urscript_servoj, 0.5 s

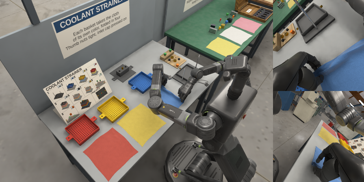R joints 59 57 -73 129 93 -45 -31, 306 -64 24, 0 26 -97, 0 97 26, 3, tips 15 34 123, 16 61 124, 6 43 70, -10 41 61, -22 40 55. L joints 77 4 -70 64 79 -81 -35, 516 -62 25, 0 26 -97, 0 97 26, 14, tips 16 -36 123, 23 -65 125, 5 -65 124, -10 -41 61, -21 -40 56. Torso joints 270. Base. Camera -73 859 1188, 45 -48 -75, -73 -68 0
servoj([1.0354, 0.9975, -1.2698, 2.2463, 1.6171, -0.7772, -0.5465]) # right
rq_move(248) # right
set_thumb([0.015, 0.034, 0.123]) # right
set_index([0.016, 0.061, 0.124]) # right
set_middle([0.006, 0.043, 0.070]) # right
set_ring([-0.010, 0.041, 0.061]) # right
set_little([-0.022, 0.040, 0.055]) # right
servoj([1.3437, 0.0660, -1.2227, 1.1175, 1.3808, -1.4086, -0.6068]) # left
rq_move(219) # left
set_thumb([0.016, -0.036, 0.123]) # left
set_index([0.023, -0.065, 0.125]) # left
set_middle([0.005, -0.065, 0.124]) # left
set_ring([-0.010, -0.041, 0.061]) # left
set_little([-0.021, -0.040, 0.056]) # left
set_torso([0.270])
set_base([0.000, 0.000, 0.0000])

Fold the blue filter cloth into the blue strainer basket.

servoj([1.0320, 1.0181, -1.2609, 2.2478, 1.6429, -0.7802, -0.5724]) # right
rq_move(189) # right
set_thumb([0.015, 0.019, 0.124]) # right
set_index([0.015, 0.074, 0.125]) # right
set_middle([0.006, 0.043, 0.074]) # right
set_ring([-0.010, 0.041, 0.064]) # right
set_little([-0.022, 0.040, 0.058]) # right
servoj([1.3471, 0.0457, -1.2232, 1.0972, 1.3777, -1.4065, -0.6067]) # left
rq_move(146) # left
set_thumb([0.015, -0.019, 0.124]) # left
set_index([0.023, -0.075, 0.125]) # left
set_middle([0.007, -0.075, 0.125]) # left
set_ring([-0.010, -0.041, 0.065]) # left
set_little([-0.021, -0.039, 0.059]) # left
set_base([0.000, 0.000, -0.0001])
